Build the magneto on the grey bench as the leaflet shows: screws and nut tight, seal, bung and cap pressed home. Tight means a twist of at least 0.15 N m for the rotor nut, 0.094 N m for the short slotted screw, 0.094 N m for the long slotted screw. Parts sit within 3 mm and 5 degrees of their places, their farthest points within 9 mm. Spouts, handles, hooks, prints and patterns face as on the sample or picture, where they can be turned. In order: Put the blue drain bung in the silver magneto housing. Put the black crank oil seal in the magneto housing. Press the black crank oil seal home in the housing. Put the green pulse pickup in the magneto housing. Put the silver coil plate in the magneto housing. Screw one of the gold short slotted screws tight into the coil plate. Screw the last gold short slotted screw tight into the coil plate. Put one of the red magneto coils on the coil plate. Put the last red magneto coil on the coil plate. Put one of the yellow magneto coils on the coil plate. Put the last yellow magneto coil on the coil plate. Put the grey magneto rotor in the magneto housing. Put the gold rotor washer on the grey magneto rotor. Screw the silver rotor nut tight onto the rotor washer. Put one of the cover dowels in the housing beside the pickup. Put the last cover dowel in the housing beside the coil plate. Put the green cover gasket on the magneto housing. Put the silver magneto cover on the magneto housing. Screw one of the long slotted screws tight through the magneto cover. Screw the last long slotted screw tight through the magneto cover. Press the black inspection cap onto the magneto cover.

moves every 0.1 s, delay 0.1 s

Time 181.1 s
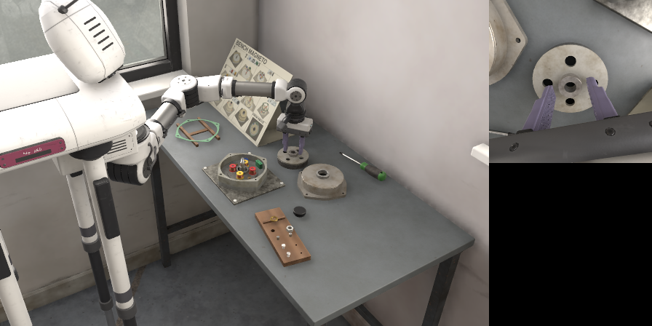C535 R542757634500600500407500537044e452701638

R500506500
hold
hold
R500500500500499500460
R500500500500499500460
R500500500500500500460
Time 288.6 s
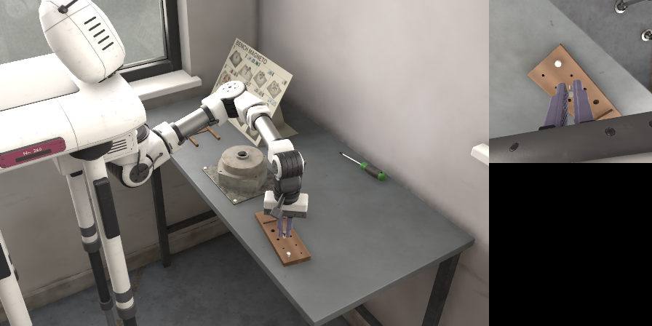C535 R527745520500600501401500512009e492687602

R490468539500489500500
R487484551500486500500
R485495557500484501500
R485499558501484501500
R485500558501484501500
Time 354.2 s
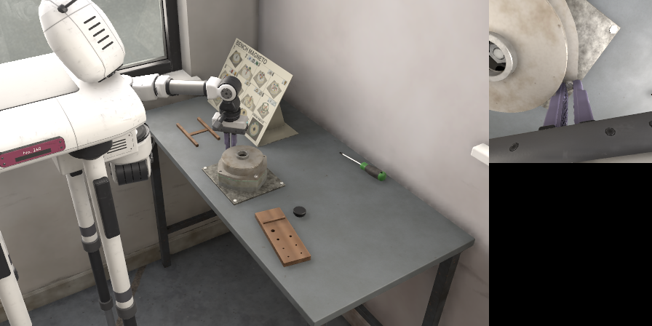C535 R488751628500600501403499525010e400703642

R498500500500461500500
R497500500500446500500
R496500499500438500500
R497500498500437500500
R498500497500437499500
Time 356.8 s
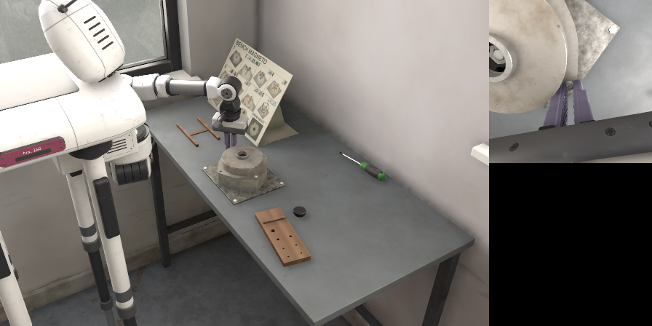C535 R488751628499600500403499523009e400702642

R497500500500445500500e497490497
R497500499500438500500
R497500498500437500500
R497500497500437499500
R497500497500440500500
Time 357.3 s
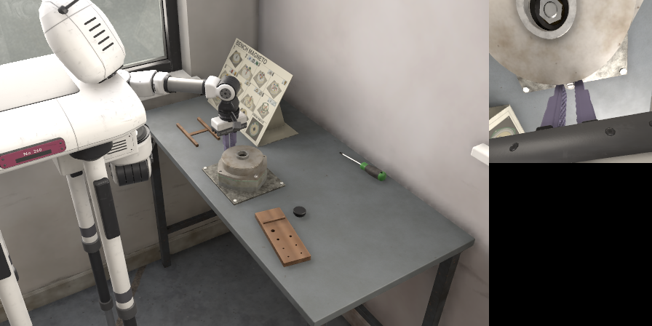C535 R487751628500600501422500437013e399697641

R499500498500454500500
R500500499500473500487
R500500500500497500500
R500500501500517500500
R501500502500539500500
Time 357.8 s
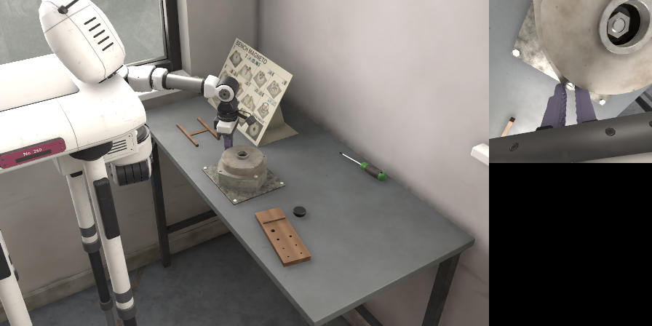C535 R486751627500600501475501403013e398691639

R502500503500554500500
R503500503500562500500
R503500502500563500500
R504500501500563500500
R504500501500560500500
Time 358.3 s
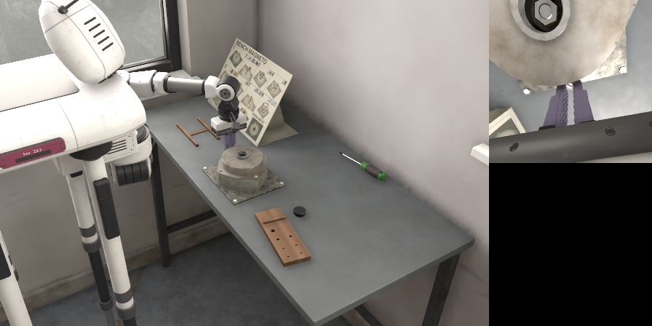C535 R487751628500600501408500460009e399699641

R503500500500546500500
R502500500500527500510
R501500500500503500504
R500500501500482500500
R499500501500461500500
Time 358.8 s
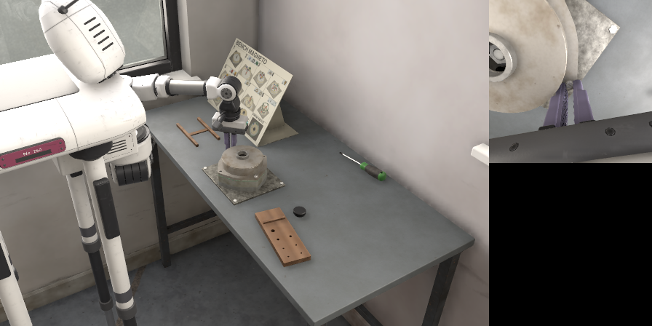C535 R488751628500600501403500523010e400703642

R497500500500446500500
R496500498500438500500
R496500498500437500500e495489497
R497500498500437499500e496487496
R498500498500440500500
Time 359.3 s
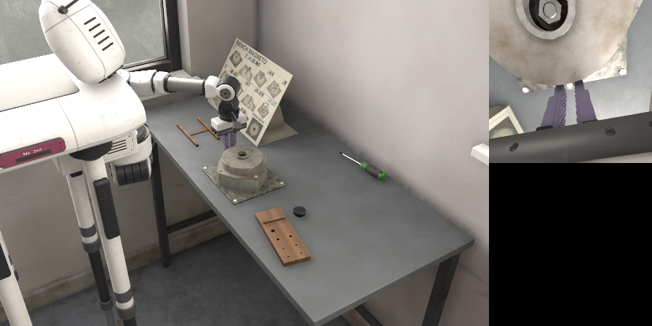C535 R487751628500600501422500437013e399697641

R499500498500454500500
R500500498500471500500
R500500499500487500500
R500500500500496500500
hold
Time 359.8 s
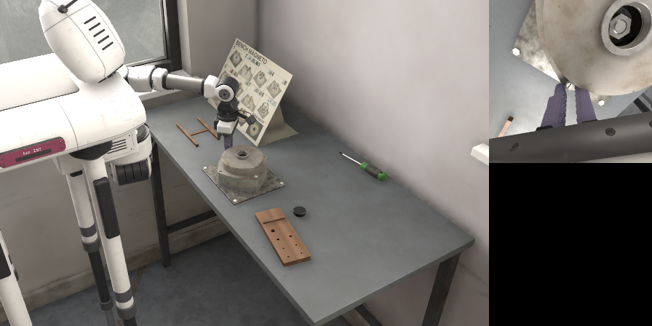C535 R486751627500600501480500402013e398691639

hold
R500500500500510500487
R500500501500523500500
R501500502500540500500
R502500503500554500500
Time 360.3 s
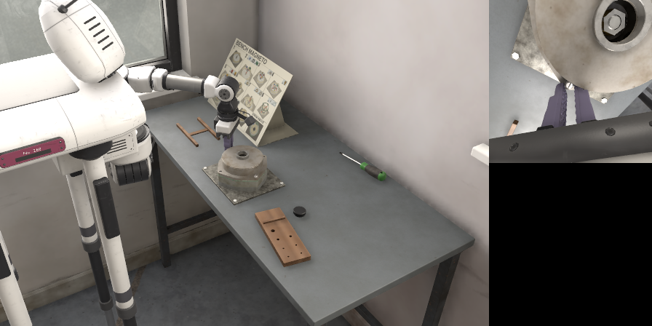C535 R486751627500600501466500406010e398693640

R502500503500561500500
R503500502500563500500
R503500502500563500500
R504500501500560500500
R503500501500546500500
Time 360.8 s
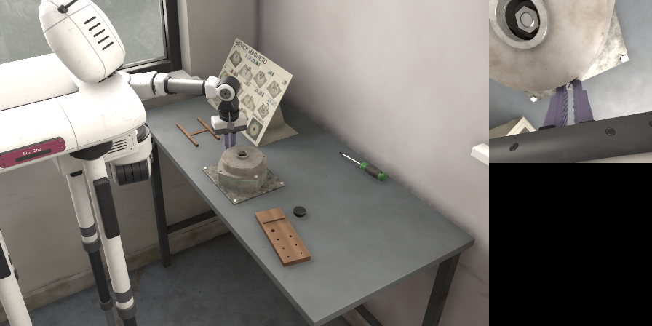C535 R487751628500600500402500481009e399700642

R502500500500527500510
R501500501501503500504
R500500501501482500500
R498500500500461500500
R496500499500446500500
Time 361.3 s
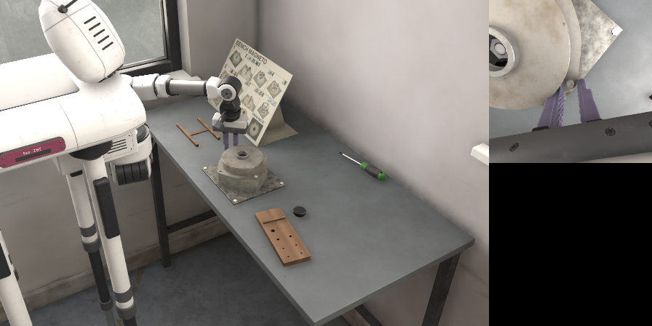C535 R488751628500600501401500514019e400702642

R496500499500439499500
R497500498500437499500
R498500498500437500500
R498500498500440500500
R499500498500454500500e498490497
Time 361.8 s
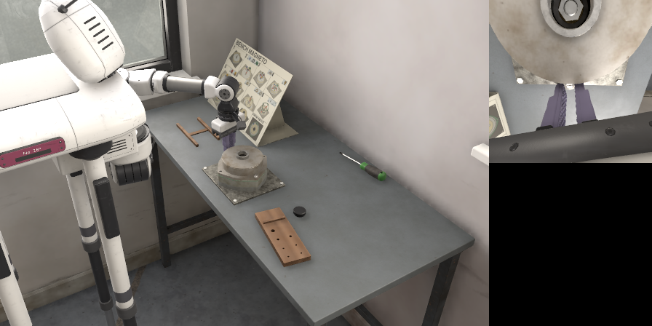C535 R487751627500600501438501422013e398695640

R499500499500473499487
R500500500500497500500
R500499501500517500500
R501499502500539500500
R502499503500554500500
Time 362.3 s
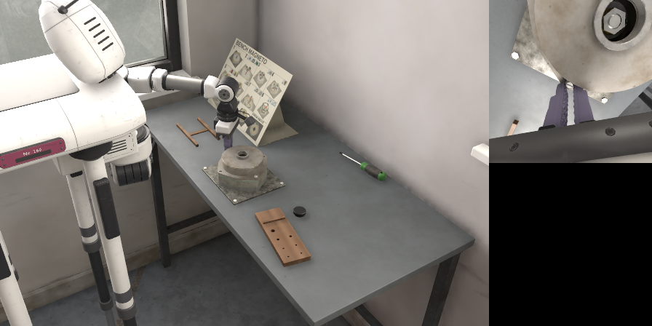C535 R486751627500600501467501406009e398693640

R503499502500562500500
R503499502500563500500
R504499501500563500500
R504499501500560500500
R503499500500546500500
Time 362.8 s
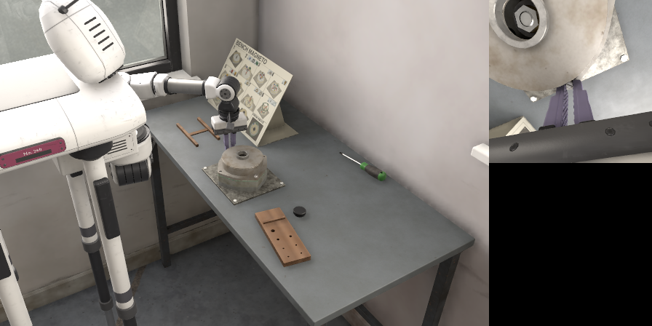C535 R487751628500600501402500481009e399701642

R502499500500527500510
R501499500500503500504
R500499500500483500500
R498499500500461500500
R497499500500445500500
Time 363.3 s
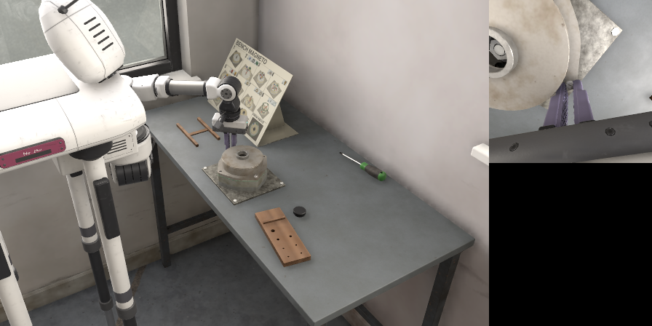C535 R488751628500600500401500514012e400703642

R496501499500438500500
R497501498500437500500
R497500497500437500500
R498499497500439500500
R499500498500454499500e498491497
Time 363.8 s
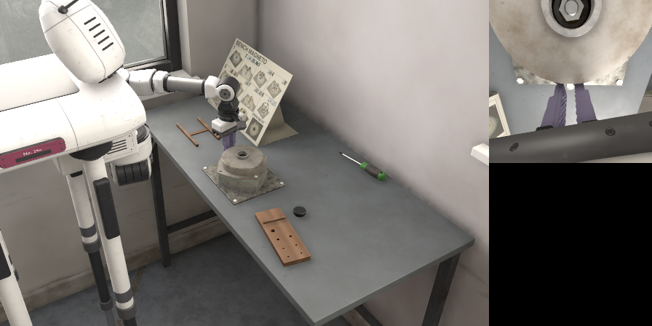C535 R487751627500600501438500422013e398695640

R499500499500472499500
R500500500500487500500
R500500500
hold
hold
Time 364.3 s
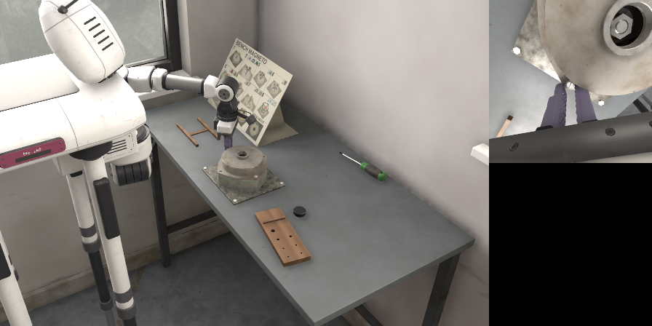C535 R486751627500600501481501402013e398692639

R500500500500510500487
R500500501500523500500
R501500502500540500500
R502500503500554500500
R503500502500561500500
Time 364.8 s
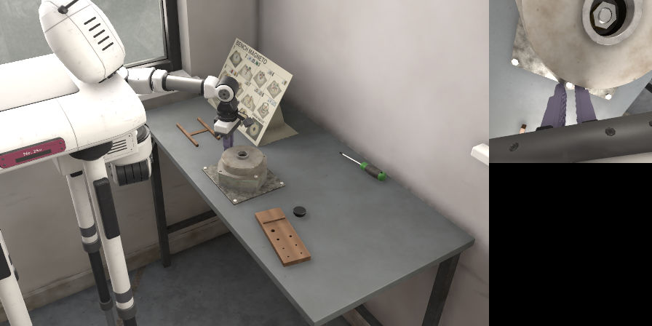C535 R486751627500600501452501412012e398695640

R503500502500563500500
R504500501500563500500
R504500501500560500500
R503500500500546500500
R502500500500527500510
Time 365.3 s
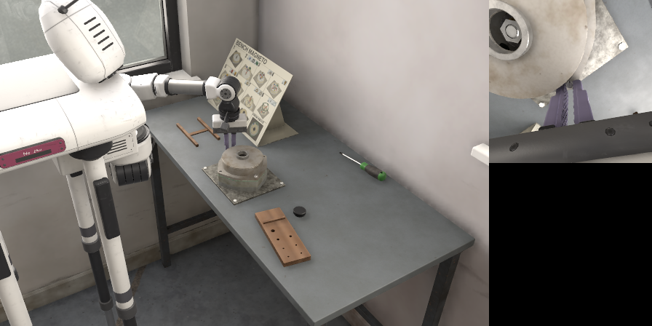C535 R488751628500600501400500502009e400702642

R501500500500503500504
R500500500500482500500
R498500500500461500500
R497500500500446500500
R496500499500438500500
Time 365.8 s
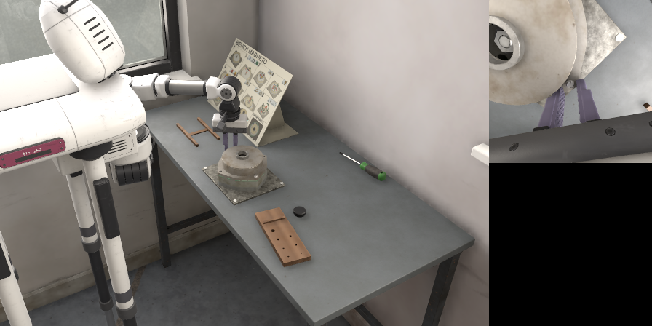C535 R488751628500600501400500498019e400702642

R497500498500437500500
R498500498500437500500
R498500498500439500500
R498500498500454499500e497491497
R499499499500473499487
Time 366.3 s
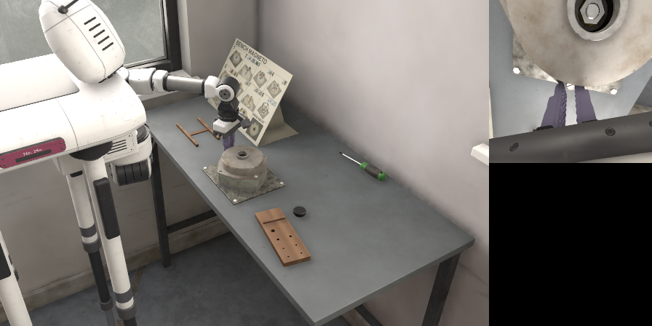C535 R486751627499600501456500410013e398694640

R500500500500497500500
R501500501500518500500
R501500501500539500500
R502500502500554500500
R503500503500561500500
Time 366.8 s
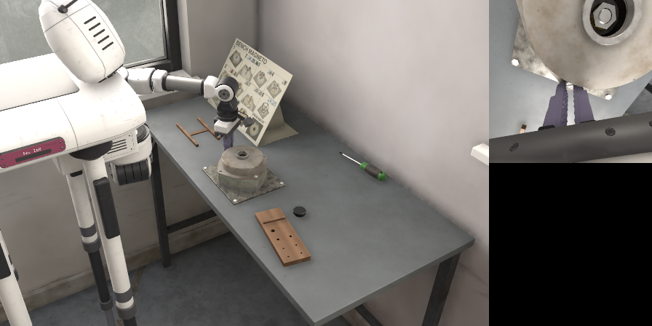C535 R486751627500600501452501412010e398695640

R503500502500563500500
R504500501500563500500
R504500501500560500500
R503500500500546500500
R502500500501527500510
